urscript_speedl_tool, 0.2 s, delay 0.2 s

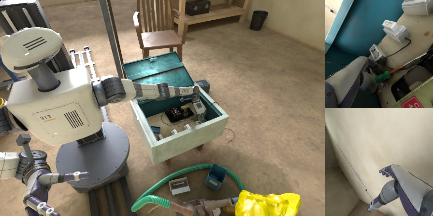R -220 407 126, 100 -1 -7, -7 -41 -91, 96, tips 15 -12 123, 21 106 124, 4 106 125, -13 107 122, -28 104 102. L 264 994 866, 18 98 7, -32 -1 95, 28, tips 15 -25 125, 23 -67 125, 6 -68 125, -10 -40 66, -22 -39 59. Base. Camera 1200, -2 71 70, 100 2 0

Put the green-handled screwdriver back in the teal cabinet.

speedl(in_tool([0.000, 0.000, 0.000, 0.00, 0.00, 0.00]), a=5) # right
rq_move(0) # right
set_thumb([0.000, 0.000, 0.000]) # right
set_index([0.000, 0.000, 0.000]) # right
set_middle([0.000, 0.000, 0.000]) # right
set_ring([0.000, 0.000, 0.000]) # right
set_little([0.000, 0.000, 0.000]) # right
speedl(in_tool([0.000, 0.000, 0.000, 0.00, 0.00, 0.00]), a=5) # left
rq_move(183) # left
set_thumb([-0.001, -0.015, 0.000]) # left
set_index([-0.003, 0.004, 0.003]) # left
set_middle([0.000, 0.000, 0.000]) # left
set_ring([0.000, 0.000, 0.000]) # left
set_little([0.000, 0.000, 0.000]) # left
set_base([0.000, 0.000, 0.00])
